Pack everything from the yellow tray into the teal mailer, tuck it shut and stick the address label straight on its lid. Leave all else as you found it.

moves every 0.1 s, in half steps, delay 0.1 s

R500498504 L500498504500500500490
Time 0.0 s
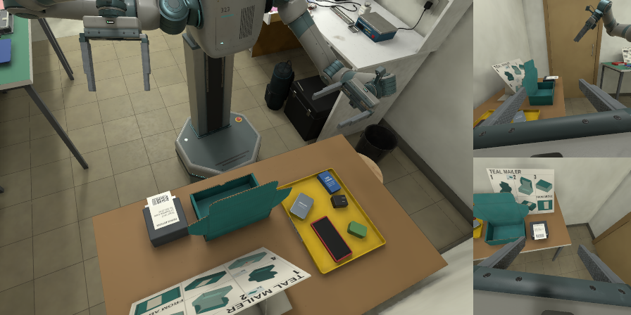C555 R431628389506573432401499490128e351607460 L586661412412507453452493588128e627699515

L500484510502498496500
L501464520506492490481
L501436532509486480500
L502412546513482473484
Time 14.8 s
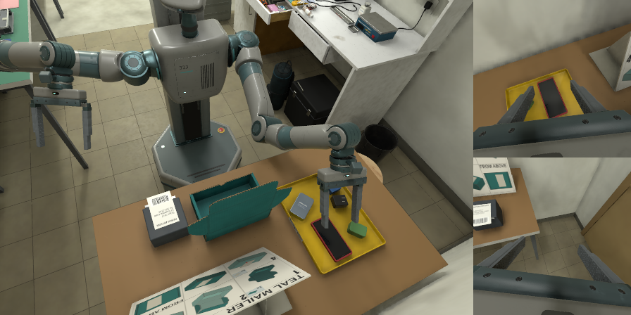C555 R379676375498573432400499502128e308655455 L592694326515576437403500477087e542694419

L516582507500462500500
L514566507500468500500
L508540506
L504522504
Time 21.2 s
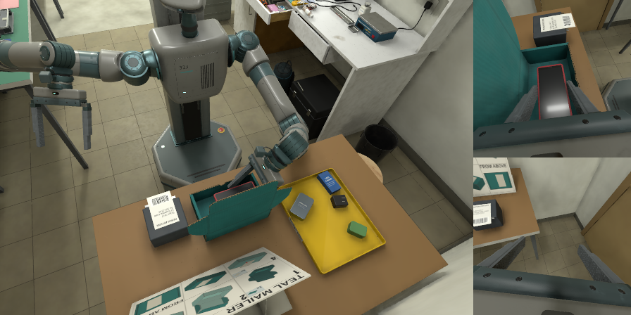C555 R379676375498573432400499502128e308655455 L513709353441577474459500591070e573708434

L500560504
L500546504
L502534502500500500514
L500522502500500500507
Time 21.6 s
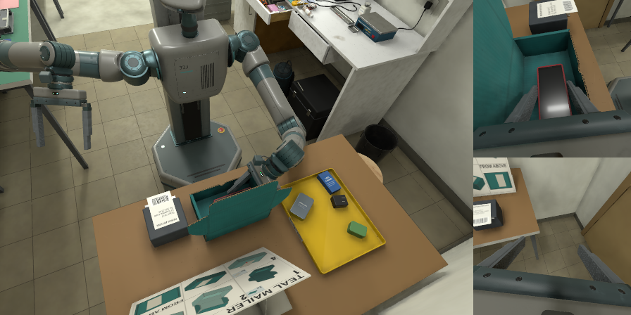C555 R379676375498573432400499502128e308655455 L512719353441577474459500591070e573715437

hold
hold
hold
hold
L502462502
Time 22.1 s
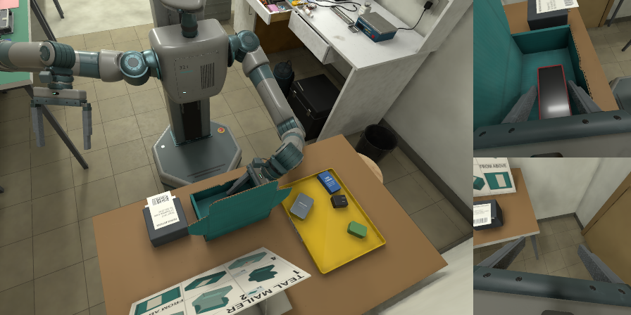C555 R379676375498573432400499502128e308655455 L512721353441577474459500591077e572717437

L504426502496500496500
L510398500483502485500
L516396499469504469500
L526418497450508450500
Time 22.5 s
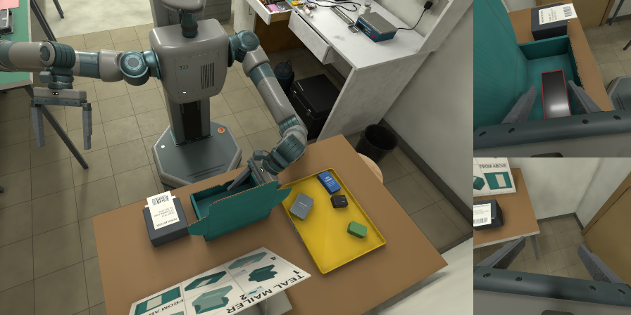C555 R379676375498573432400499502128e308655455 L513710352444578471460506591077e573712435

L534442495433512437500
L536460493423516429500
L534464497419520425500
L528454501415522423500
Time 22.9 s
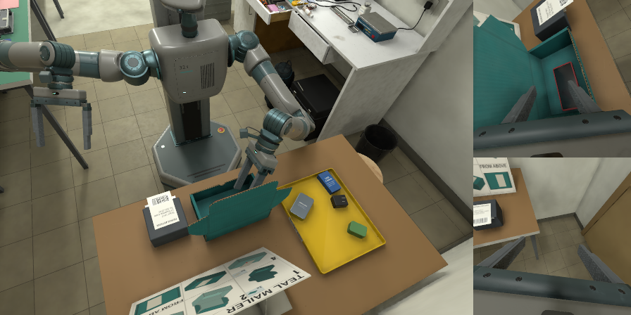C555 R379676375498573432400499502128e308655455 L518701351469578445475549584077e578705436

L522442509413522424500e560502546
L515426519411522426500e558502548
L511410528411520428503e560504552
L511398534411516430500e554508552
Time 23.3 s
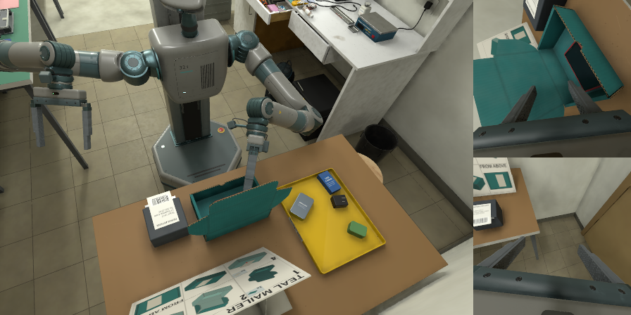C555 R379676375498573432400499502128e308655455 L522692352490553416513585551077e588705443

L518388537411512432493e550512554
L528382537413504436500e546518554
L541380534417496437492e544520554
L561382523421488439500e540520554
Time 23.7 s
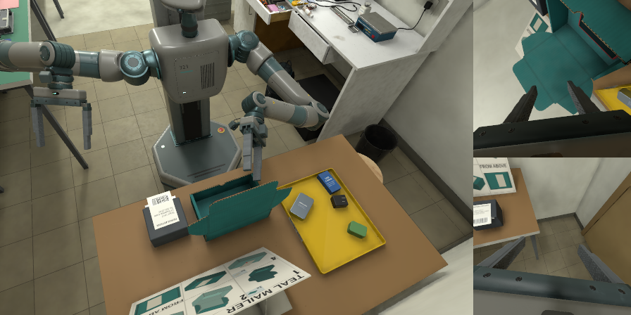C555 R379676375498573432400499502128e308655455 L525675357497510401549587507071e596706452

L581388511423480439496e540518556
L602400494429472435500e540516558
L615414481433466429497e538512558
L625432469442462416500e540502558
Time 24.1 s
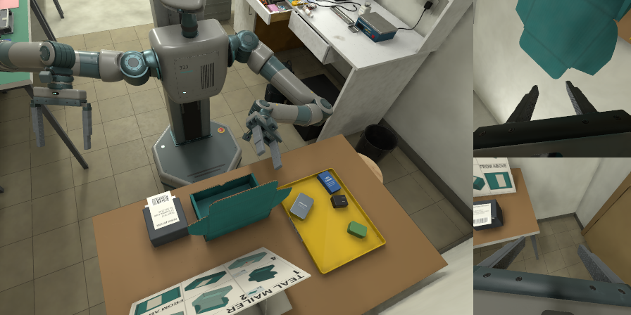C555 R379676375498573432400499502128e308655455 L537658358504470405577562483064e603709461

L628450461450460406497e542490558
L626472453464460395500e547476560
L618490449475462387500e546462558
L604508452489466382500e548444558
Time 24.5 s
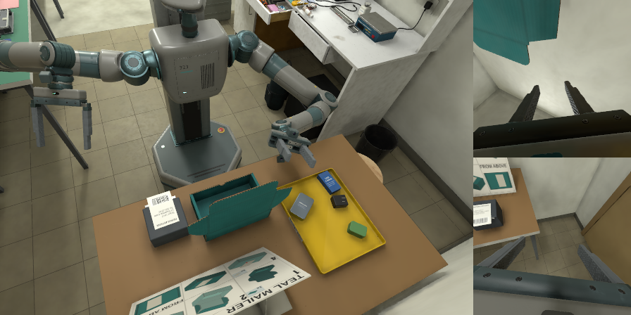C555 R379676375498573432400499502128e308655455 L557650352499444417599511492061e610707470

L590522456501470378500e548430558
L579532463513474377500e546416556
L569542469523478379500e542406554
L563558471533482381500e534404547
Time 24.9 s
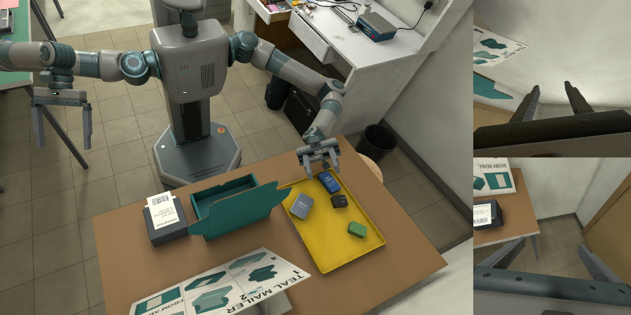C555 R379676375498573432400499502128e308655455 L570653345477453415584447507061e617698479

L559572472539484382500e523408531
L563590467547484384500e513414513
L567604463551484386500
L574614459557484390500
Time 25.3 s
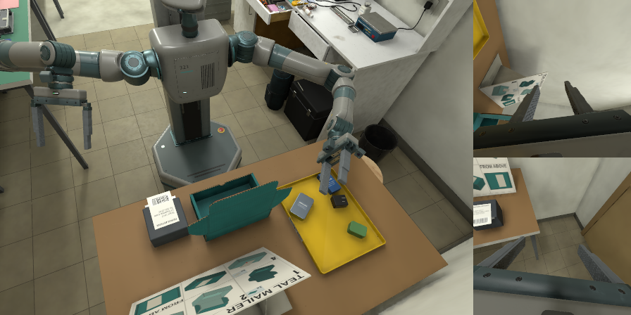C555 R379676375498573432400499502128e308655455 L579665340466492406534406496061e621683485

L580620457562484393500
L588620456566482399500
L594616460568480401500e444410406
L597602468568478407500e430412395
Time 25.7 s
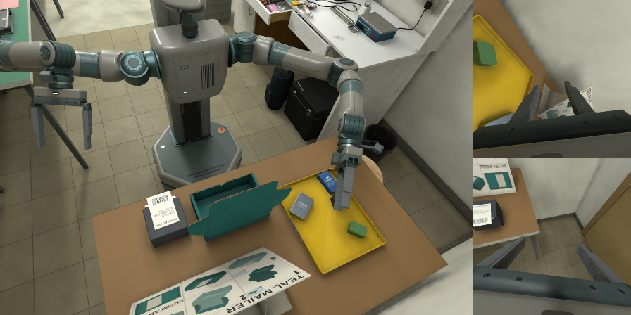C555 R379676375498573432400499502128e308655455 L592684332483539409480409465061e619670478

L595584478568474411500e417426389
L588562490567472417500e405434386
L578544503565468421500
L567530515561466427500
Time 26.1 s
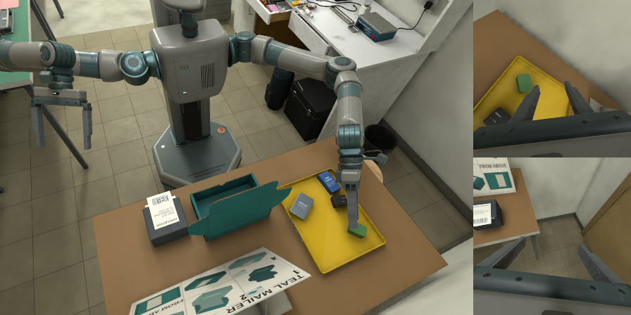C555 R379676375498573432400499502128e308655455 L607698329520569430451446432061e608658462

L553522524559466433500
L541528526550468444500
L529540523540474456500
L517536517527482471500
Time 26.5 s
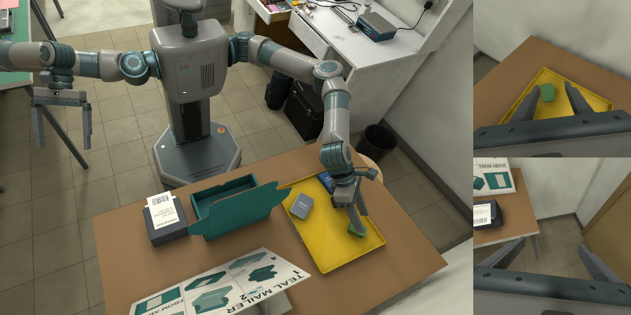C555 R379676375498573432400499502128e308655455 L616703332555573460452488413061e591652445

L506524510513490485500
hold
hold
hold
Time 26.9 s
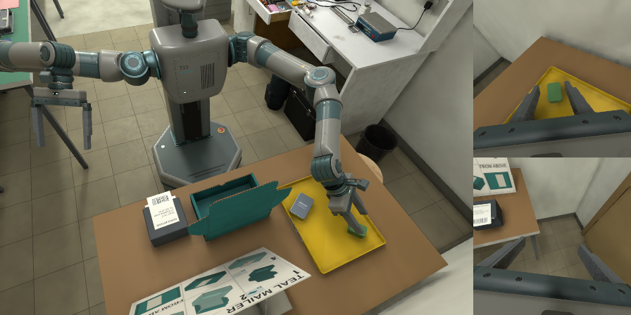C555 R379676375498573432400499502128e308655455 L618707333564571470457500410061e584654439

hold
hold
L504518500500500500495
L510538498500500500493
L514550495
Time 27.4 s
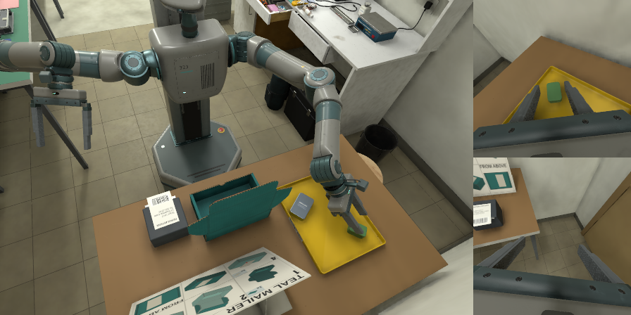C555 R379676375498573432400499502128e308655455 L618708333564571470457500410054e583654438

L514550493
L512544496
L510538498
L508526500
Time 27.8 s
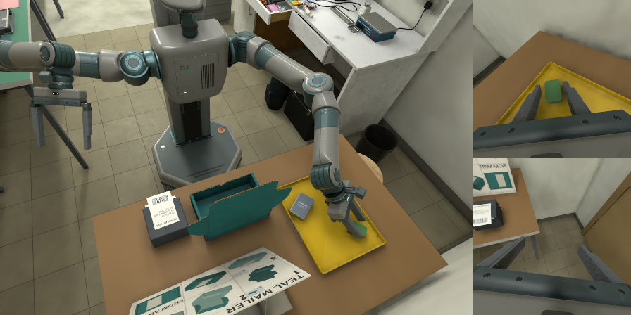C555 R379676375498573432400499502128e308655455 L620716332564571470457500410054e583659437

hold
hold
L500500502500500500473
hold
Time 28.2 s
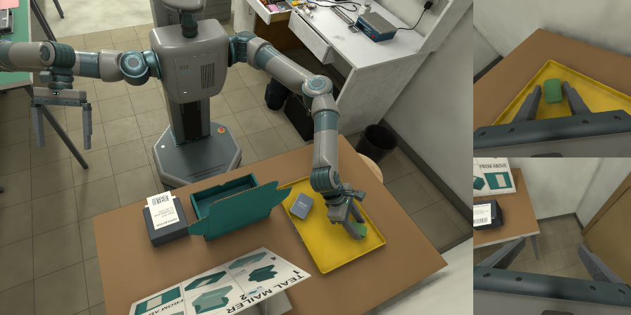C555 R379676375498573432400499502128e308655455 L620719331564571470457500410054e583661436

hold
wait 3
L496470506
L489440512500502500500
L461420532498510500500
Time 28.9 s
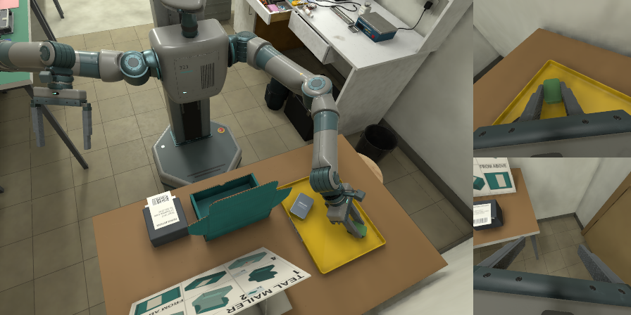C555 R379676375498573432400499502128e308655455 L620719332564571470457501410039e583661436

L432422553500516500500e544426556
L409434572500522502500
L397442580502524502500
L391448583502526502500
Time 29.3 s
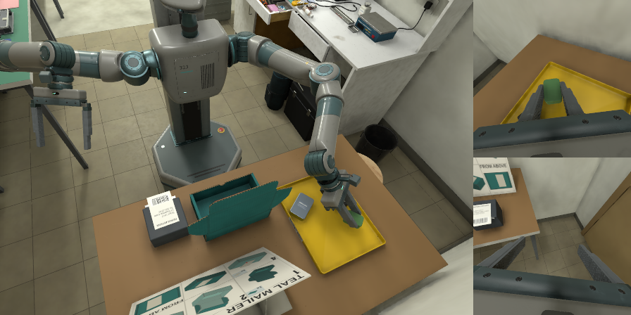C555 R379676375498573432400499502128e308655455 L612707337562570465451500413039e589651444

L387448583502526502500
L385446577500526502500
L381444573500526502500
L379442565502524500500e499448528
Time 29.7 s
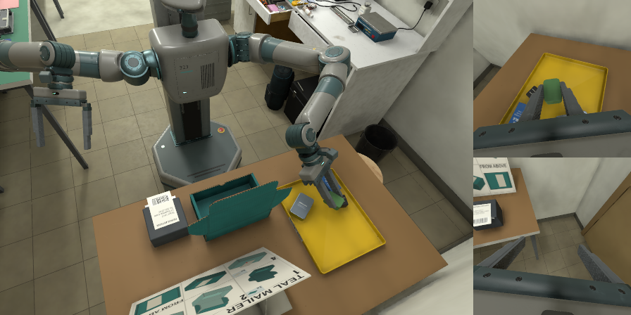C555 R379676375498573432400499502128e308655455 L594698350556570456439500421039e596641454

L374440557502526500500e487446519
L370444549502526500500e476448507
L366452540502526502500e472456499
L359468528500528502500e463468484
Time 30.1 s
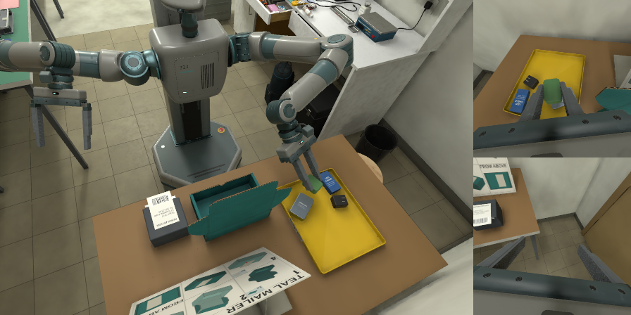C555 R379676375498573432400499502128e308655455 L574689359550570449428500430039e595633458

L357488516500528500500e455480468
L356514500500530500500e448494454
L357536488500528500500
L363552480500528502500
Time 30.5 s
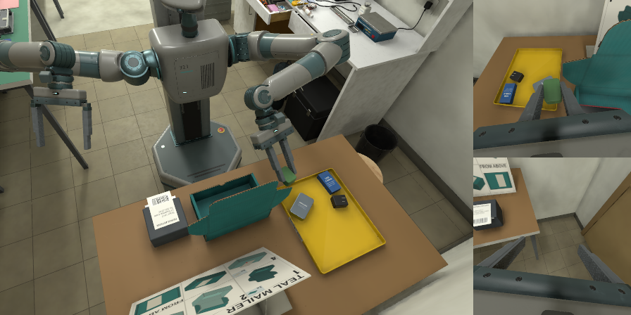C555 R379676375498573432400499502128e308655455 L551686361541570442419500442039e589629455

L369560475500526502500
L385556477500524502500e444528442
L405548482500520500500
L439528488
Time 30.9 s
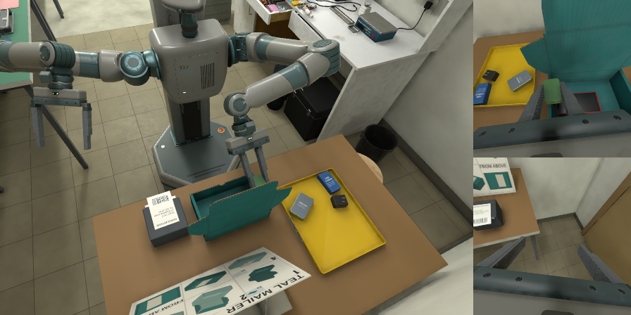C555 R379676375498573432400499502128e308655454 L530695357532571437411500454039e579633444

L468514495
hold
hold
hold
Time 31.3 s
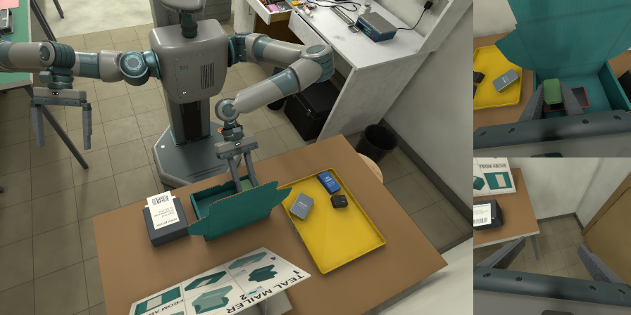C555 R379676375498573432400499502128e308655454 L522699355529571436409500459039e575634441

hold
L502520502
L502542502
L502564502
L500572502
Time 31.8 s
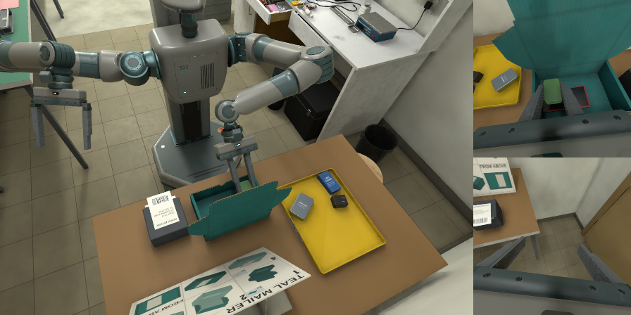C555 R379676375498573432400499502128e308655454 L522701355529571436409500459039e575636440

L500564504
L500550504e502528488
L500536504e500522490
L500528502500502500515e500512494
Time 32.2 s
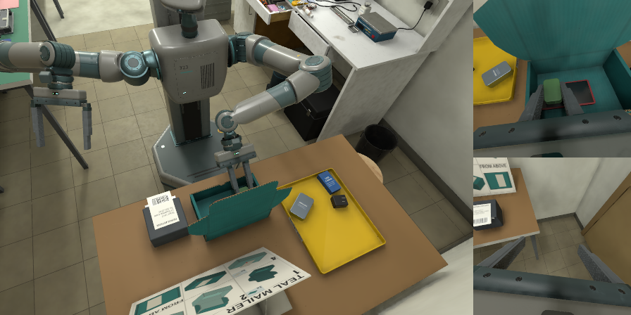C555 R379676375498573432400499502128e308655454 L523712355529571435409500459039e576642437

L500520502500502500507e498512494
hold
hold
hold
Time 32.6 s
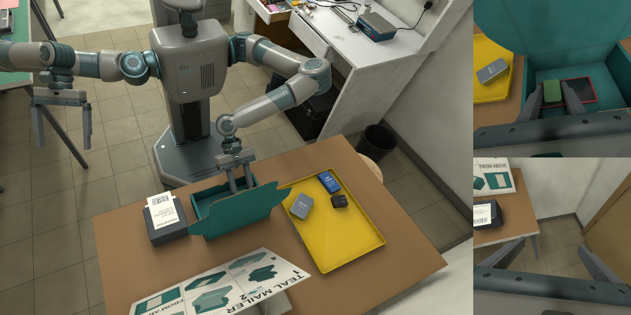C555 R379676375498573432400499502128e308655455 L522716355528571435408500460046e576644436

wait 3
L502464502
L504432504500500500504
L512398504498504500500
L524392507498510500504e530444547
